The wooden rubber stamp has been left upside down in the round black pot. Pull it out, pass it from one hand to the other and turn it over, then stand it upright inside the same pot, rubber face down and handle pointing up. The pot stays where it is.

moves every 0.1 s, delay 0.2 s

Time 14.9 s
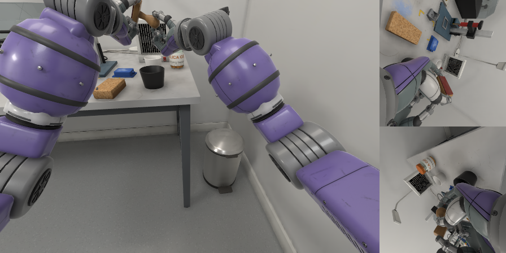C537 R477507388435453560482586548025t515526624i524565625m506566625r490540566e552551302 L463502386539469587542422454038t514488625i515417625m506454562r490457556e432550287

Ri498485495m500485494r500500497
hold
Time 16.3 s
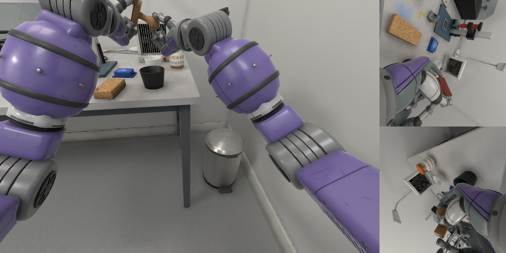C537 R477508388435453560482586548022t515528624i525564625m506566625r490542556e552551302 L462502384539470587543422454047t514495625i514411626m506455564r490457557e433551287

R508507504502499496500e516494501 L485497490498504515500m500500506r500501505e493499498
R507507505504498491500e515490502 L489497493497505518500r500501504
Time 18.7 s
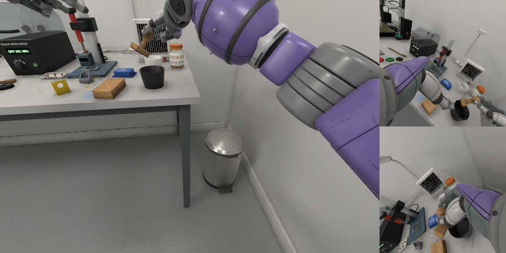C537 R470514393415540534544517588022t515528624i525564625m506566625r490543556e548521304 L435499362552555565579497438058t515503625i515404626m506457574r490460565e406533277

R496503500507496483500
R497503500507497484500
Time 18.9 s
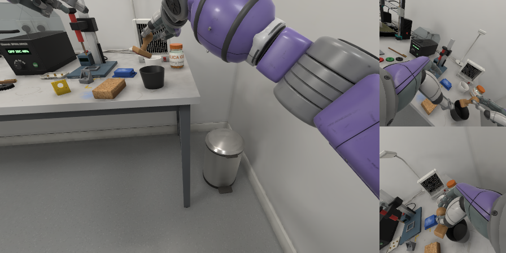C537 R469515393420549535543507590022t515528624i525564625m506566625r490543556e547519304 L435499362553555565579497438058t515503625i515404626m506457574r490460565e406533276

R497503500507497484500
R497504500507497483500
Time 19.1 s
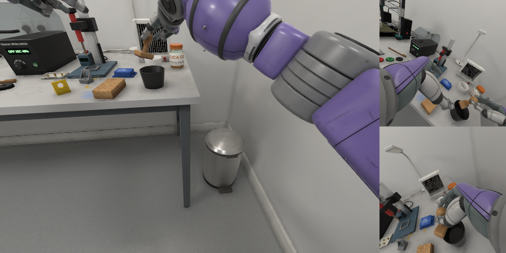C537 R469516393426557535541497591022t515528624i525564625m506566625r490543556e545518304 L435499362553555565579497439058t515503625i515404626m506457574r490460565e406533277

R498505500507497484500
R498506500506497487500
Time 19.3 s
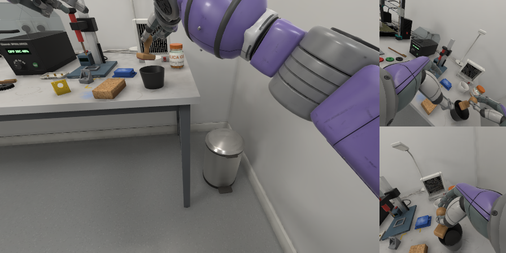C537 R468517393432563537538487592022t516528624i525564625m506566625r490543556e544516303 L435499362553555565579497439058t515503625i515404626m506457574r490460565e406533277

R498506500505498490500
R499504500
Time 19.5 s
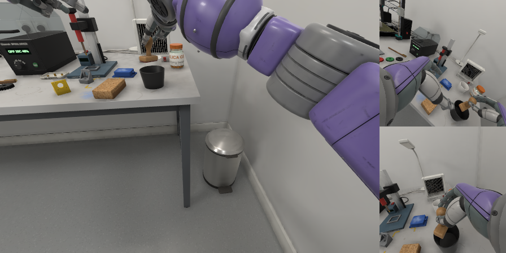C537 R468518393439569539534478591022t516528624i525564625m506566625r490543556e542515303 L435499362553555565579497439058t515503625i515404626m506457574r490460565e406533277

R500502499500500498500
hold
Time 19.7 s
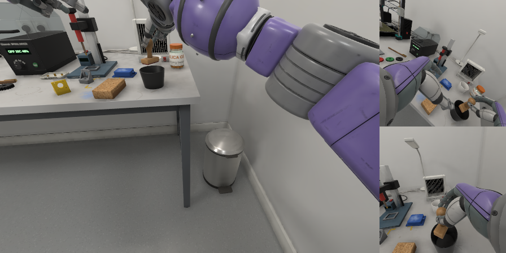C537 R468520393443572541531473591022t516528624i525564625m506566625r490543556e542515303 L435499362553555565579497439058t515503625i515404626m506457574r490460565e406533277

R500499500
hold
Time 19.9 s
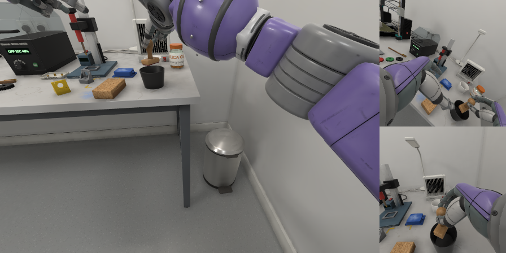C537 R468520393444572541531473591022t516528624i525564625m506566625r490543556e542515303 L435499362553555565579497438058t515503625i515404626m506457574r490460565e406533277

R500502500501500501500
R500512499502500502500
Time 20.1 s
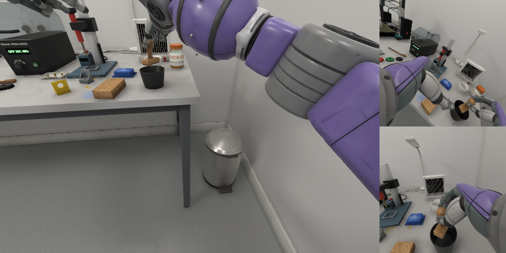C537 R468520393444572541531473591022t516528624i525564625m506566625r490543556e542515303 L435499362553555565579497439058t515503625i515404626m506457574r490460565e406533277

R501522499503500502500
R501525499503500502500
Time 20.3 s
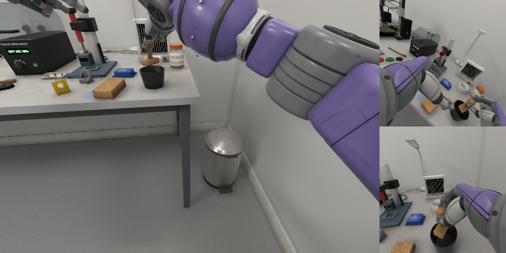C537 R468521393443571541531472591022t516528624i525564625m506566625r490543556e542516303 L435499362553555565579497438058t515503625i515404626m506457574r490460565e406533277

R500523499502499501500
R500519500
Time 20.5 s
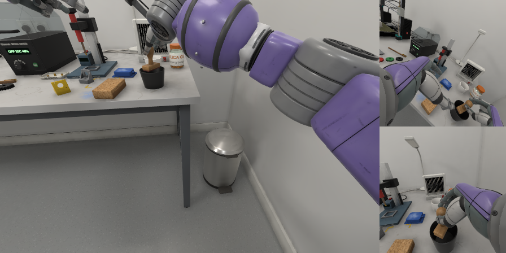C537 R468526393442570543532470590022t516528624i525564625m506566625r490543556e545519304 L435499362553555565579497438058t515503625i515404626m506457574r490460565e406533277

R500514500
R500511500
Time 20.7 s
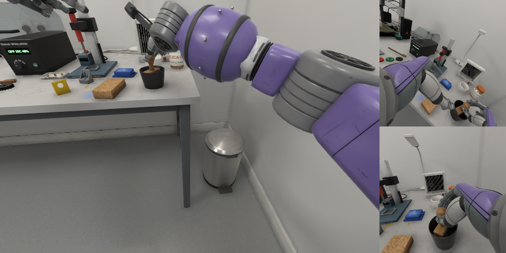C537 R468531393442569544531469590022t516528624i525564625m506566625r490543556e547522304 L435499362553555565579497438058t515503625i515404626m506457574r490460565e406533277

R500508500
hold
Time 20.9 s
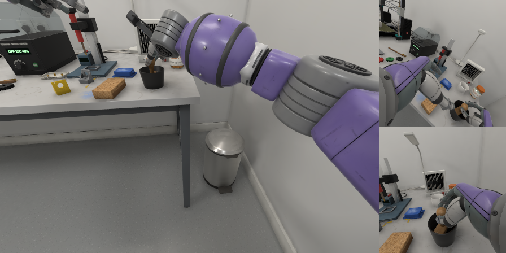C537 R468534393442569543531470590022t516528624i525564625m506566625r490543556e547524304 L435499362553555565579497439058t515503625i515404626m506457574r490460565e406533277

hold
hold
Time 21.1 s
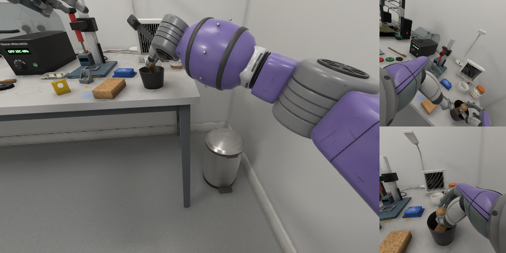C537 R468535393442569543531470590022t516528624i525564625m506566625r490543556e548525304 L435499362553555565579497439058t515503625i515404626m506457574r490460565e406533277

Rt501514496i498493498m500493498
R500499500t499500500i500499500m500499500
Rt500499500i500501500m500501500
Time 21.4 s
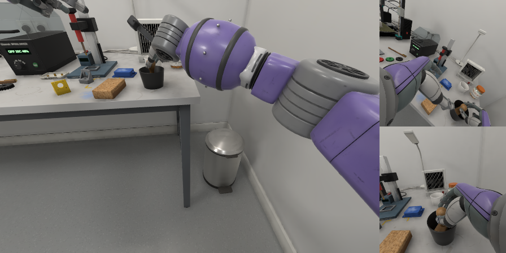C537 R468535393442569543531470590022t516528624i525564625m506566625r490543556e548525304 L435499362553555565579497439058t515503625i515404626m506457574r490460565e406533277

R500499500t500499500i500502500m500502500
R500498500t501499500i500502500m500502500
